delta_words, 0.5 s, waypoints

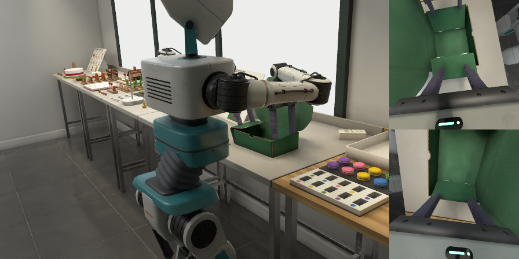R 340 494 1436, 5 100 -8, 83 0 56, 89. L 209 488 1628, 24 90 -35, -83 0 -56, 64. Base. Camera 582, -2 30 95, 100 6 0

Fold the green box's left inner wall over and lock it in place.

R right 2 down 19 near 1 tipaway 0 open 1 L right 29 down 6 near 39 tipaway 12 tipleft 8 close 1 B500500500
